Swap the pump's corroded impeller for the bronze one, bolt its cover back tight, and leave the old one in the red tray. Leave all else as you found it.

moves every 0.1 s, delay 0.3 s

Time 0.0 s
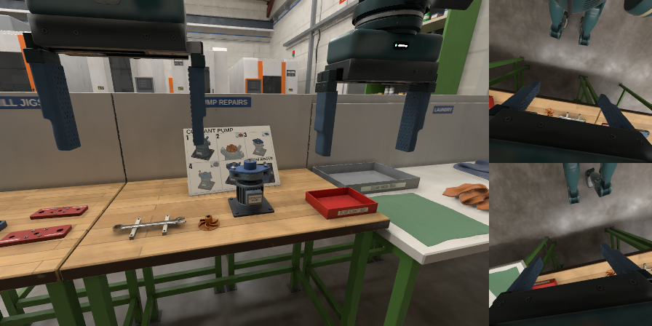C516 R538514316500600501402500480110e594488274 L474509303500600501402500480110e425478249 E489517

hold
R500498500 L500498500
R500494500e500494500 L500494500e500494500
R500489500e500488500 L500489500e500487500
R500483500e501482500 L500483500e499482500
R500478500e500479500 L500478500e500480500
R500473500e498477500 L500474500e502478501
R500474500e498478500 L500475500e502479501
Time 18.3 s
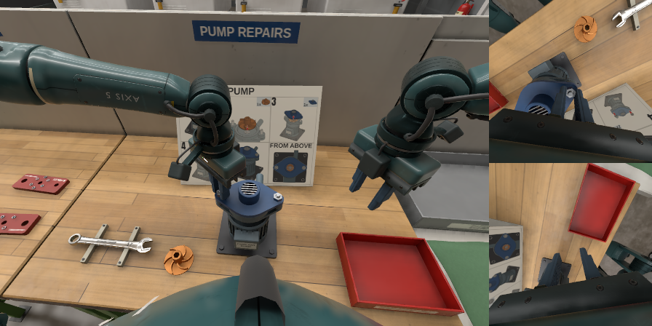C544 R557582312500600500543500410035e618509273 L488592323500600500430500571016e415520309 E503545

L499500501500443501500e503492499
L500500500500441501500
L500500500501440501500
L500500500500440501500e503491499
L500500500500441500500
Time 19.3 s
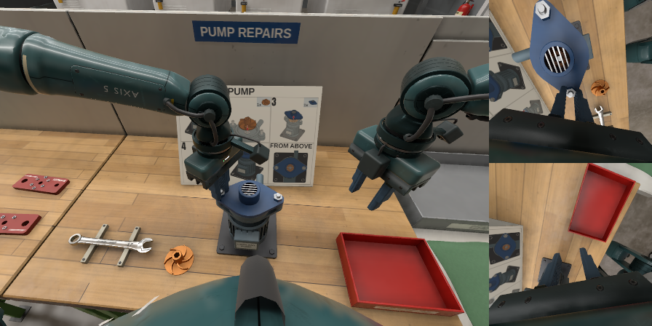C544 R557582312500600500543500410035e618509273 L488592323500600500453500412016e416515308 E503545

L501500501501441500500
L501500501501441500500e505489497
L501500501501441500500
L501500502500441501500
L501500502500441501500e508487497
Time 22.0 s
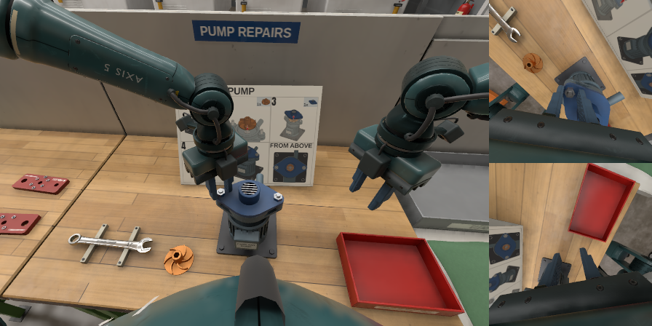C544 R557582312500600500543500410035e618509272 L488592323500600500581500558026e423501305 E503545

L500500500500559499500e495509503
L500500500500559499500
L500501500500559499500
L500501500500559499500
L500500500500559500500e495507501
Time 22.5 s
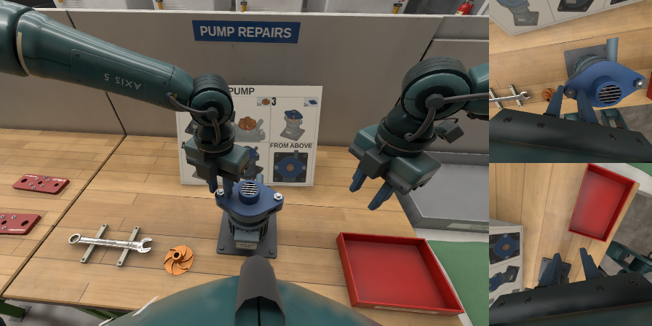C544 R557582312500600500543500410035e618509273 L488592323500600500584500446026e420507306 E503545

L500500500500559500500
L500500500500559500500
L500500501500558499500e496507501
L500500500500559499500
L500500500500559500500
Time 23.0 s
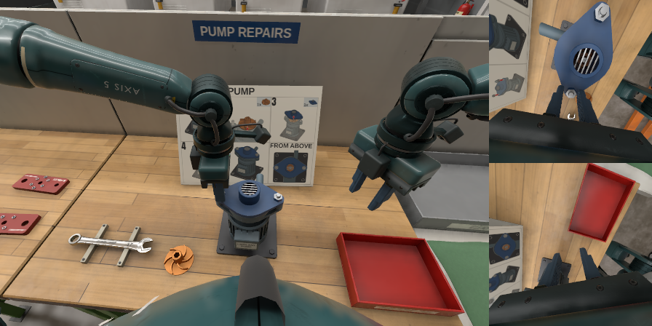C544 R557582312500600500543499410035e618509273 L488592323500600500490500400026e418513308 E503545

L500500500500559500500
L500500500500558500500e498505501
L500500500500559500500
L500500500500559500500
L500500500499557500500e500506501
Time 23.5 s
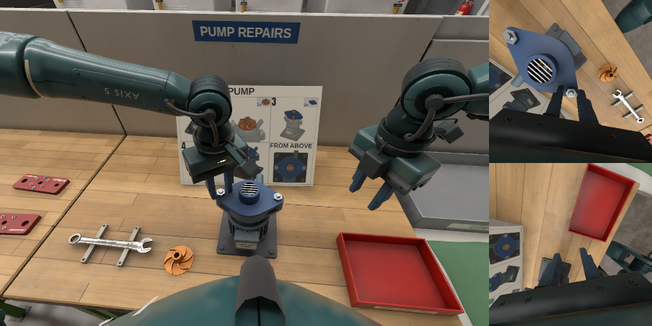C544 R557582312500600500543500410035e618509273 L488592323500600500407500463026e416517309 E503545

L500500500499547500500
L500500500500534500474
L500500500500518500500
L500500500500506500500
hold
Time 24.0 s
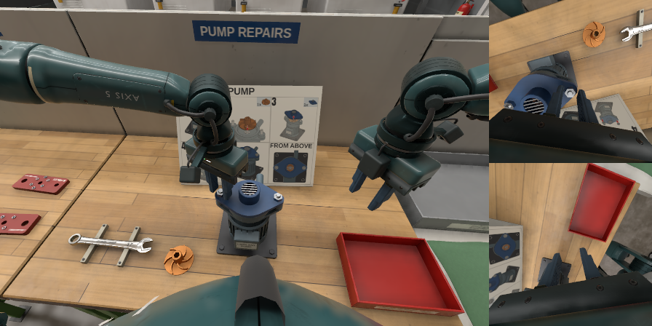C544 R557582312500600499543499410035e618509273 L488592323500600500420500559026e415520309 E503545

L499500501500498500500
L499500501500487500500
L499500501500474500500
L499500501500459500500e502493499
L499500501500447501500
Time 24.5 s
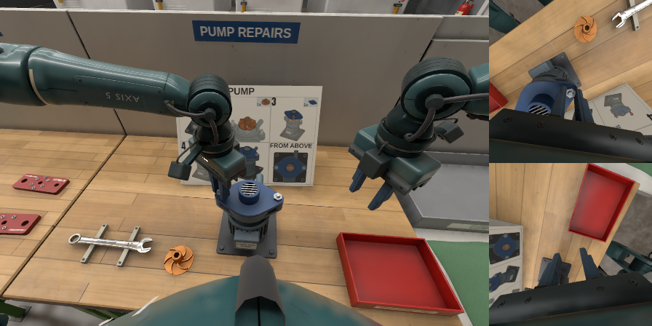C544 R557582312500600500543500410035e618509273 L488592323500600500430500571016e415521309 E503545

L500500501500442501500
L500500501501440501500
L500500501501441501500e503492499
L500500500500441500500
L500500500500441500500e503490498
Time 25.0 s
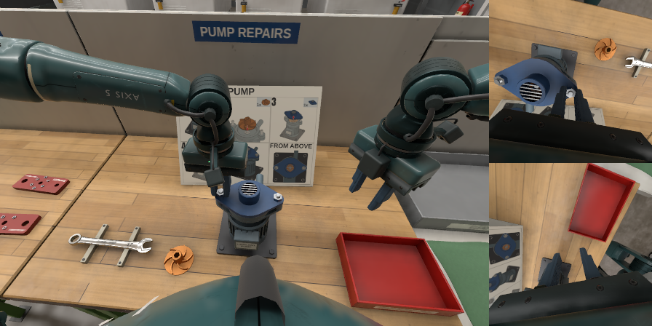C544 R557582312500600500543500410035e618509273 L488592323500600500400500502016e415519309 E503545

L500500501500441501500
L501500501500441501500
L501500501501441501500
L501500501501441500500e504490498
L501500501501441500500
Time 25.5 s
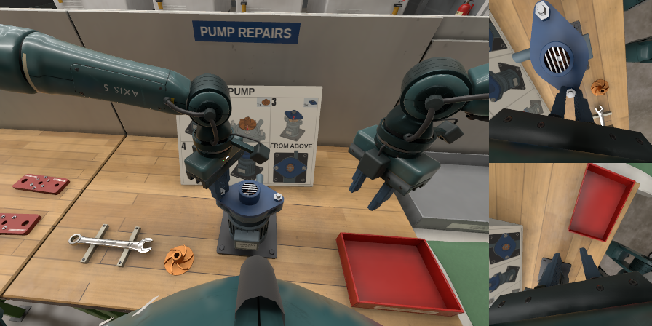C544 R557582312500600500543500410035e618509273 L488592323500600500452500412016e417514308 E503545

L501500501501441500500
L501500501500441500500e506489497
L501500501500441501500
L501500501501441501500
L501500502501441501500
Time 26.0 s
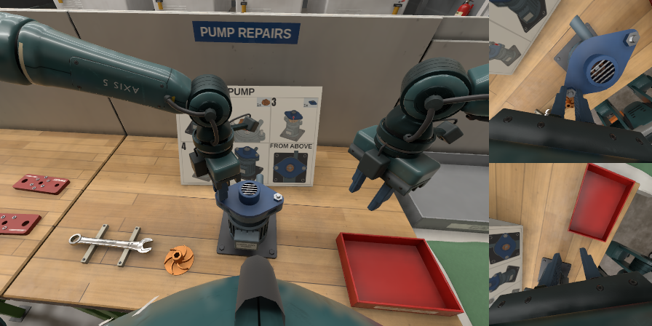C544 R557582312500600500543500410035e618509273 L488592322500600500556500417016e418510307 E503545

L501500502500441501500
L501500502500441501500e509486496
L500500501501441501500
L500500501501441501500
L500500501500444501500
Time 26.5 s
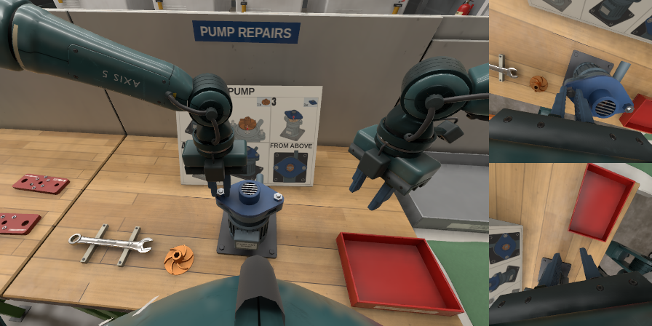C544 R557582312500600500543500410035e618509273 L488591322500600499599500512016e421504306 E503545

L500500501500454501500
L500500501500466501510
L500500501500481501500e507493497
hold
hold
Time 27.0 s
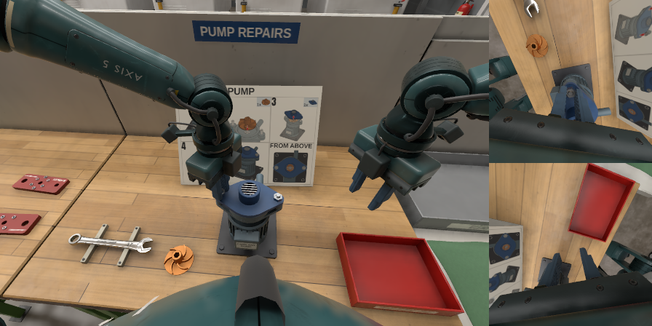C544 R557582312500600500543500410035e618509273 L488591323500600500543500590016e426497303 E503545

hold
hold
L500500500500512500500
L500500500500526499500
L500500500500541499500
L500501500500553500500
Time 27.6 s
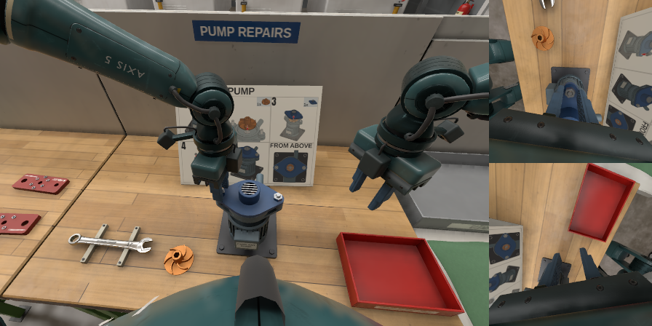C544 R557582312500600500543500410035e618509273 L488591323500600500527500596026e428495302 E503545

L499501500500558500500
L499500500500559500500e492512504
L500500500500559499500
L501500500500559499500
L500500500500559500500e496511504
